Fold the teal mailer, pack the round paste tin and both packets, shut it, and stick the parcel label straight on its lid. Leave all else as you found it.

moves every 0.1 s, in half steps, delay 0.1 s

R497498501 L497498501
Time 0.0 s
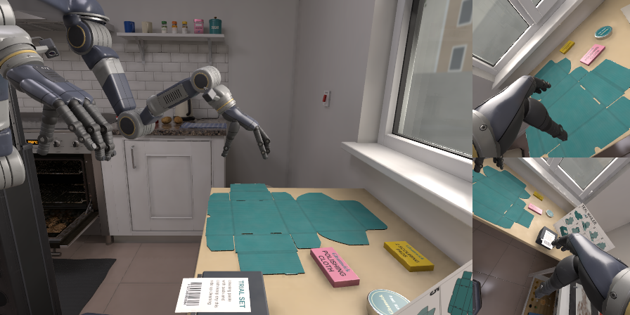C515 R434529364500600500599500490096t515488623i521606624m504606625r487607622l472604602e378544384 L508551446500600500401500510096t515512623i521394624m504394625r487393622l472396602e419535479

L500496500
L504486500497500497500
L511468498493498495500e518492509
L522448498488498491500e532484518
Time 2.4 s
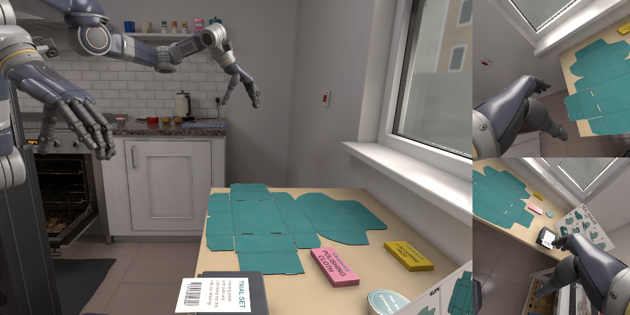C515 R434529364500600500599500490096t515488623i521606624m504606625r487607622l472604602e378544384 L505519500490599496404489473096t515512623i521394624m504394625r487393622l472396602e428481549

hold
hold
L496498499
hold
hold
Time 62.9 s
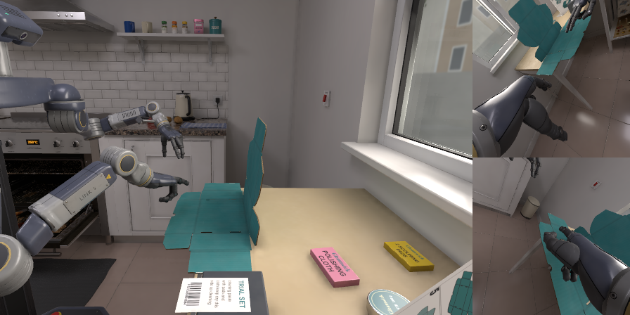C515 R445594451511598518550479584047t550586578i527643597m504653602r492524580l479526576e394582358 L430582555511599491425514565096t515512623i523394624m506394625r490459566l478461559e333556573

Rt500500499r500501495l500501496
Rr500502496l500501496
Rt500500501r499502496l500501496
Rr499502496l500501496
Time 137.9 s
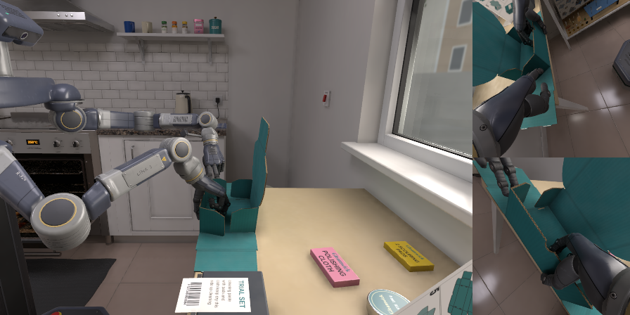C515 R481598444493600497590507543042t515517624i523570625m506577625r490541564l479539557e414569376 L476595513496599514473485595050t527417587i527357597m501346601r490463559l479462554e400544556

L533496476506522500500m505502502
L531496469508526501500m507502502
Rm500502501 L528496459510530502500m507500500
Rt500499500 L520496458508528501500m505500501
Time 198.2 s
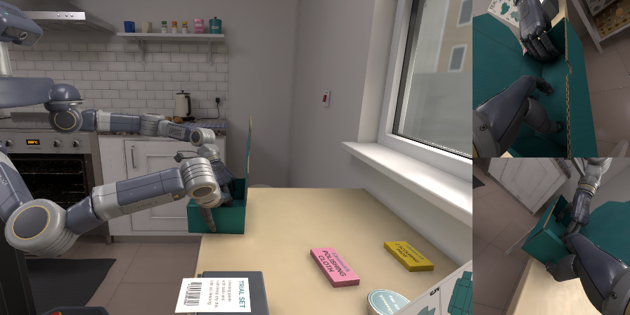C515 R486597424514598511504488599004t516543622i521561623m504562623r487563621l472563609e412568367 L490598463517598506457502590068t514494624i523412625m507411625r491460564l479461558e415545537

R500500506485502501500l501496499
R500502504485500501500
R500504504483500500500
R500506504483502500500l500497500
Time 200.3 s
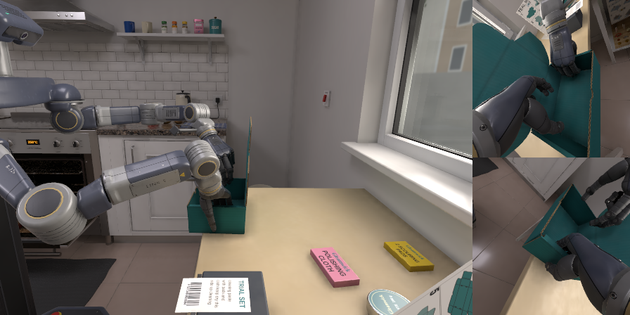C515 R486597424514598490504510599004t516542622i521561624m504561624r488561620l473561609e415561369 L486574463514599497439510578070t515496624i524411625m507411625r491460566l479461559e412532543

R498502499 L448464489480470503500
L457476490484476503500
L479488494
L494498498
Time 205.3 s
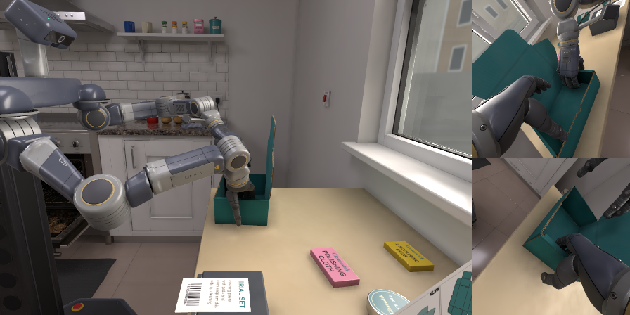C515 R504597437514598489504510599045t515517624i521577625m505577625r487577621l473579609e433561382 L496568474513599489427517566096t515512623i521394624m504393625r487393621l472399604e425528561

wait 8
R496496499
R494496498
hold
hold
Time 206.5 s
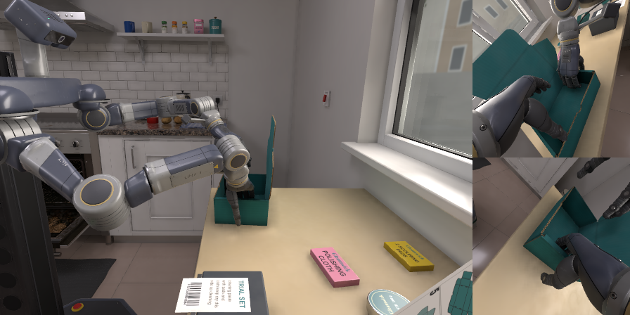C515 R503597437514598489504510599045t515517624i521577625m505577625r487578621l473580609e433561382 L496568474513599489427517566096t515512623i521394624m504393625r487393621l472399604e425528561

hold
R497494501 L498494499
R497484501e501484503 L498484499e503488497
R498468499e501468503 L498468499e503470499
R498454499e503456503 L497456501e503460499
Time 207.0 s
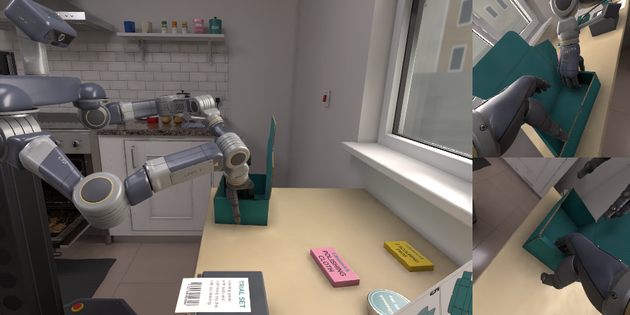C515 R503594437514598489504510599045t515517624i521577625m505577625r487578621l473580609e433560382 L496566474513599489427517566096t515512623i521394624m504393625r487393621l472399604e425527561

R498446499e503454503 L496448500e501458496
R497454501e503458503 L498454499e503462497
R497462501e501462503 L498460499e503466497
R498464499e501462503 L497462501e503466499
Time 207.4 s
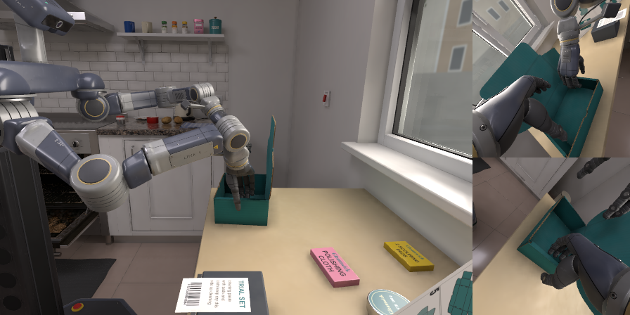C515 R503584437514598489504510599045t515517624i521577625m505577625r487578621l473580609e433550382 L496556474513599489427517566096t515512623i521394624m504393625r487393621l472399604e425517561

R498460499e501460503 L497460501e503464499
R498460499e500460504 L498462499e503464497
R498458499e500458504 L498460499e503462497
R497456501e501456503 L498456499e503458499
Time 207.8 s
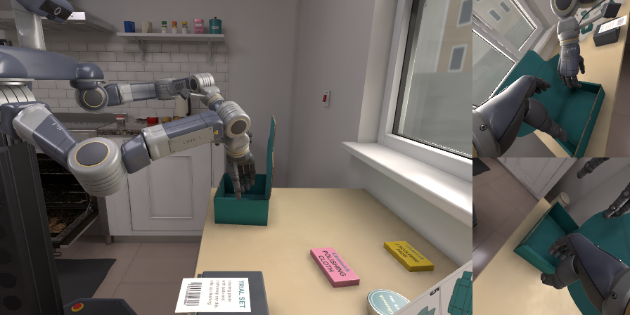C515 R503574437514598489504510599045t515517624i521577625m505577625r487578621l473580609e433540382 L496546474513599489427517566096t515512623i521394624m504393625r487393621l472399604e425507561

R497458501e501458503 L497458501e501460498
R498466499e501464503 L497466501e503466499
R498480499e499474504 L498480499e503476499
hold
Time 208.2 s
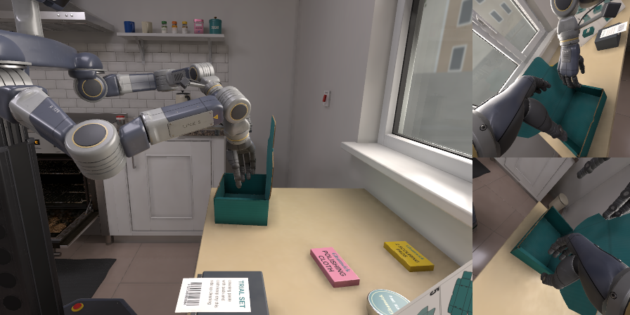C515 R503567437514598489504510599045t515517624i521577625m505577625r487578621l473580609e433532382 L496539474513599489427517566096t515512623i521394624m504393625r487393621l472399604e425499561

hold
hold
hold
hold
R505498474502514501500t500491500i500508500m499508500r500508500l500508500 L475478531496494492500
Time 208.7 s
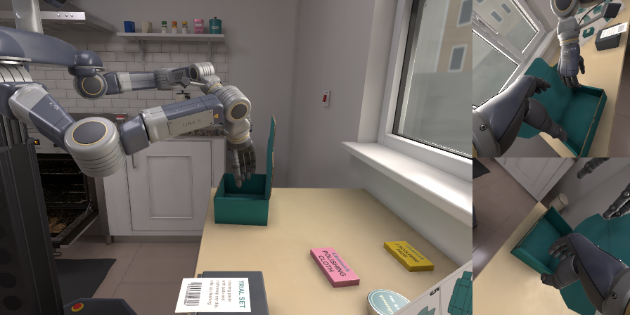C515 R503567437514598489504510599045t515517624i521577625m505577625r487578621l473580609e433532382 L496539474513599489427517566096t515512623i521394624m504393625r487393621l472399604e425499561

R513498449504530500500t500483500i500517500m499516500r500516500l500515498 L456458560490490486500
R514498441504536500500t500482500i500518500m500517500r500517500l500515497 L447448572489488483500
R515498444504536500500 L447450572489488483500e418494565
R518500441504536501500 L450452571489490483500e414498558
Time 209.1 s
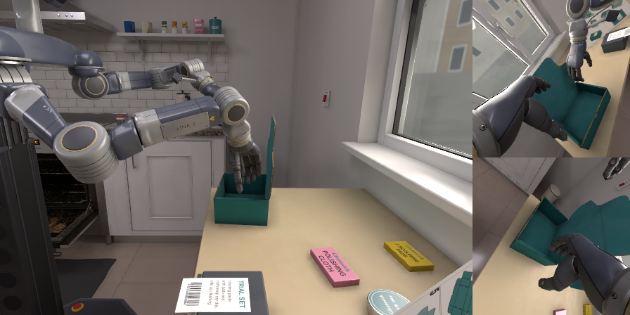C515 R506567428512599489521508597074t515503625i521592626m504591626r487592622l473594607e430534377 L489532484522596485425527560096t515512623i521394624m504393625r487393621l472399604e414498573

R521498439504536501500 L453452570489490485500e409510554
R518498441504534500500 L453452570489488485500e408518545
R518498441504534500500 L453452570489488485500e405516537
R517498442504536500500 L451452569491488484500
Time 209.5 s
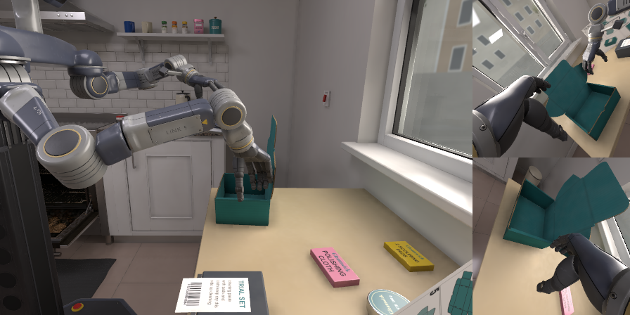C515 R510568415508599490546505588084t515497624i521596625m504596626r487596621l473597606e426535372 L480522500536591479424541550096t515512623i521394624m504393625r487393621l472399604e394499585

R518498441504536500500 L450452571491488484500
R516500440504536501500e489494483 L451452569489490483500
R515500442504536501500 L453452570489490485500
R518498441503534499500 L453454570489488485500
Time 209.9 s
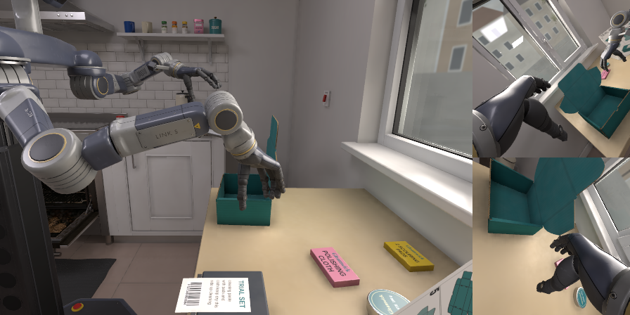C515 R514568402505600492569503573084t515497624i521596625m504596626r487596621l473597606e423535368 L470511515549584476427555540096t515512623i521394624m504393625r487393621l472399604e371505590

R518498441503534499500 L456458565490488486500e422538492
R518498441504536500500 L473472539495494492500
R518500441504536500500 L489490513
R518504441504534500500 L500500500500500500500
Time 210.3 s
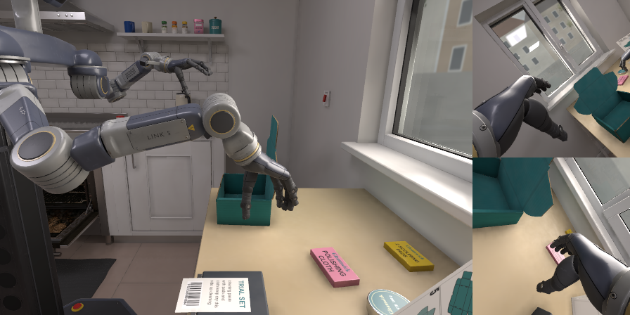C515 R518567389503600494586501552084t515497624i521596625m504596626r487596621l473597606e421534366 L462502528559577474430564530096t515512623i521394624m504393625r487393621l472399604e355513589

R517512442504534501500 L501500498
R514526452502536501500
R509540465503536499500
R503552480504536500500e491518501
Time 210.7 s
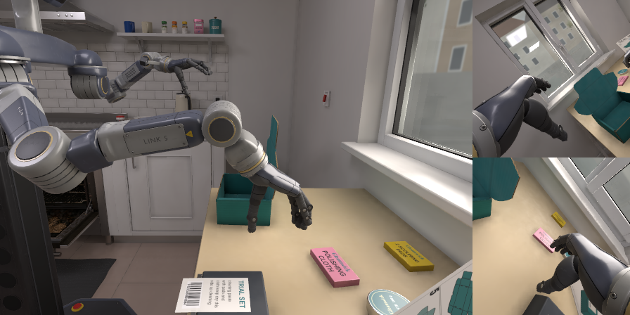C515 R522571377501600496596500527084t515497624i521596625m504596626r487596621l473597606e421534365 L462502528559577474430564530096t515512623i521394624m504393625r487393621l472399604e355513589

R499558491504534500500
R499560497502534501500
R497556501502532501500
R497534501503520499500
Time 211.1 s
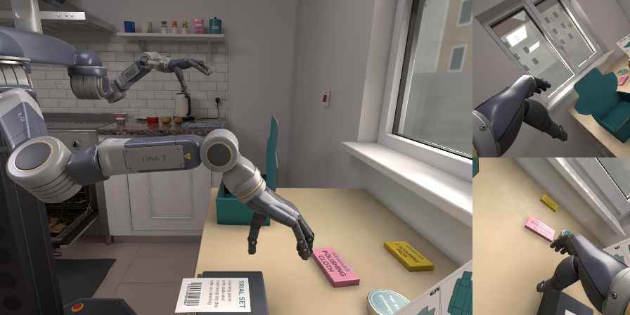C515 R522583374500600499600500501084t515497624i521596625m504596626r487596621l473597606e419539366 L462502528559577474430564530096t515512623i521394624m504393625r487393621l472399604e355514589

hold
hold
R497498501500500500500
hold
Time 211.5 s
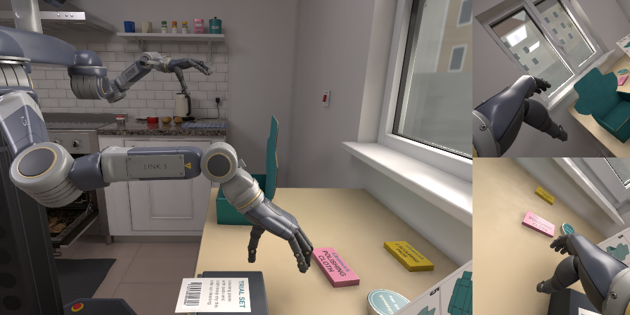C515 R522588375500600500600500492084t515497624i521596625m504596626r487596621l473597606e418542367 L462502528559577474430564530096t515512623i521394624m504393625r487393621l472399604e355513589

B500499501
R498498499 B503492509
B508479523
B515465538
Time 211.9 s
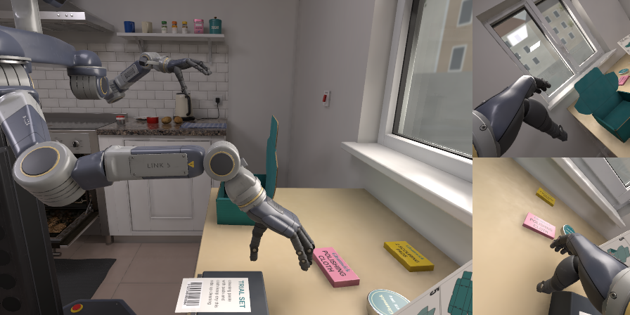C515 R526587377500600500600500495084t515497624i521596625m504596626r487596621l473597606e423542366 L461502530560576476429565528096t515512623i521394624m504393625r487393621l472399604e353513586

B519455548
B521450553
B520452552
B518459545
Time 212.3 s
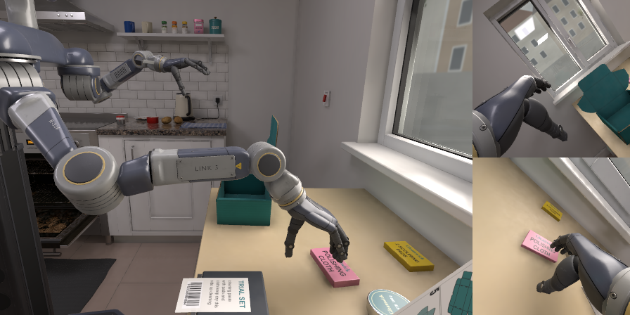C515 R548588384500600501599500510084t515497624i521596625m504596626r487596621l473597606e447541359 L461502524562577486425564517096t515512623i521394624m504393625r487393621l472399604e344513565

B513470533
B507484518
hold
hold
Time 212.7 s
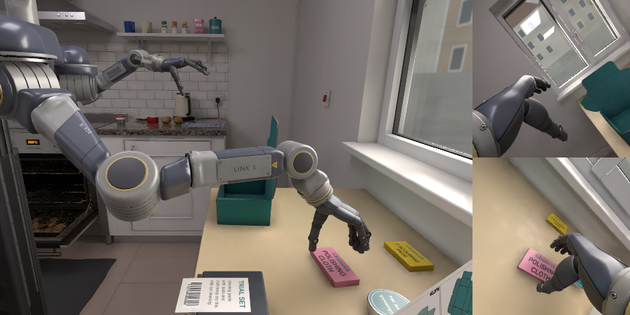C515 R557588389500600501599500517084t515497624i521596625m504596626r487596621l473597606e457542357 L461502523563577490424564512096t515512623i521394624m504393625r487393621l472399604e341514556

hold
hold
hold
hold
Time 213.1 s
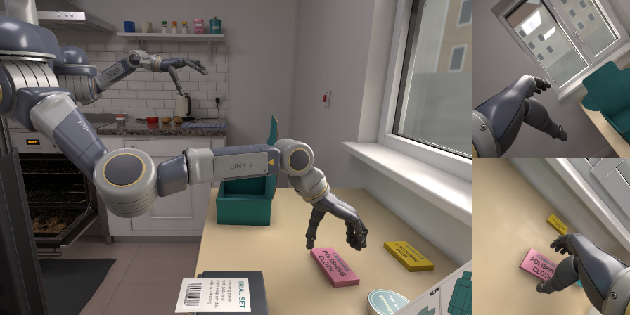C515 R556588390500600500599500516084t515497624i521596625m504596626r487596621l473597606e457542357 L459502524563577490424564512096t515512623i521394624m504393625r487393621l472399604e341514557

hold
hold
hold
R498502499i500499500r500499500l500499500
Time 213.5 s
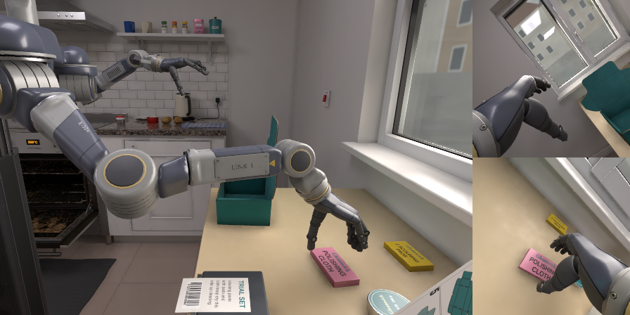C515 R556588390500600500599500516084t515497624i521596625m504596626r487596621l473597606e457542357 L460502524563577490424564512096t515512623i521394624m504393625r487393621l472399604e341513557

R499520497t500505500i500495500m500495500r500495500l500496502
R500540496500498500500l500498501
R500550496i500495500m500495500r500495500l500495502
R499546497t500504500i500495500m500495500r500495500
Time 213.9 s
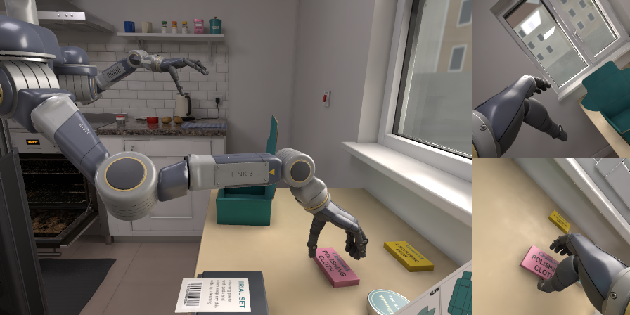C515 R556595389500600500598500517074t515502625i521591625m504591626r487591621l473593608e456544359 L460502524563577490424564512096t515512623i521394624m504393625r487393621l472399604e341513557

R497528497t500504500i500495500m500495500r500495500
Rt500504500i500495500m500495500r500495500l500493501
Rt500504500i500495500m500495500r500495500
R498498499t500504500i500495500m500495500r500495500l500495500
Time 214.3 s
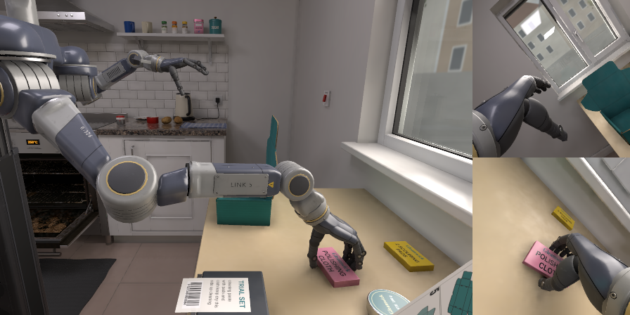C515 R556599389500600500598500517063t515507625i521585625m504585626r487585621l473585609e456545360 L460502524563577490424564512096t515512623i521394624m504393625r487393621l472399604e341513557

Rt500504500i500495500m500495500r500495500l499496500
Rt500504500i500495500m500495500r500495500l499496500
Rt500504500i500495500m500495500r500495500l500496500
Rt500501500i500499500m500499500r500495500l500496500
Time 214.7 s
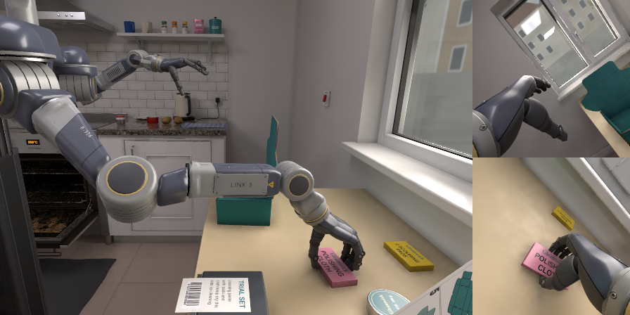C515 R556599389500600500598500517055t515509625i521580625m504579626r487579622l472580609e456545360 L460502524563577490424564512096t515512623i521394624m504393625r487393621l472399604e341514557

Rt501517498i499493499m500497499r500498500
Rt502533494i499486498m500493498r500497500
Rt503543489i499479496m500489497r501495499
Rr501494499
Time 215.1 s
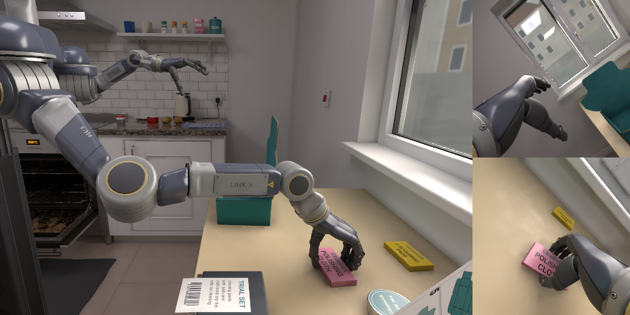C515 R556599389500600500598500517052t516512624i521579625m504579625r487579622l472578609e456545360 L460502524563577490424564512096t515512623i521394624m504393625r487393621l472399604e341514557

Rt502542488i500475495m500485497l500496500
hold
hold
Rt501542487m500486496
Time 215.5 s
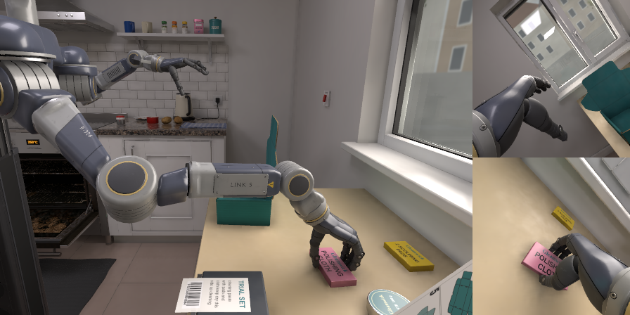C515 R556599389500600500598500517051t516513625i521578625m504578626r487578622l472574609e456545360 L460502524563577490424564512096t515512623i521394624m504393625r487393621l472399604e341514557

hold
R498496499
R498482499
R498462499
R498440499
R498424499
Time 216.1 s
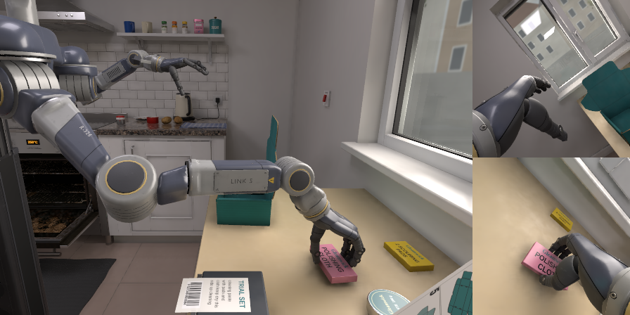C515 R556595389500600500598500517050t516513625i521579626m504578626r487578622l472574609e456544359 L460502524563577490424564512096t515512623i521394624m504393625r487393621l472399604e341514557

R498418499e514466486
R494422500500498500500e513466483
R466444511500486500500
R434468527499472502500
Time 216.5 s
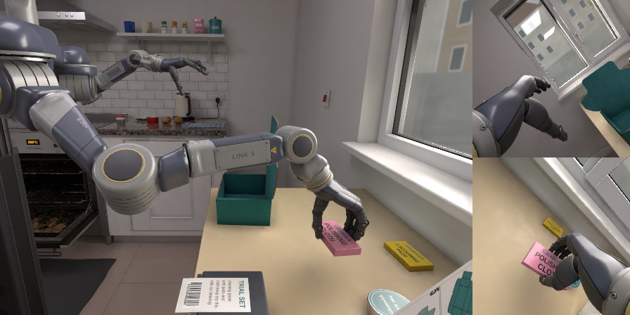C515 R556579389500600500598500518050t516513625i521579626m504578626r487578622l472574609e458538355 L460502524563577490424564512096t515512623i521394624m504393625r487393621l472399604e341513557

R420482532499464502500t500542487
R415486532500464500500
R415486532500464500500
R416486535499464502500e472516479
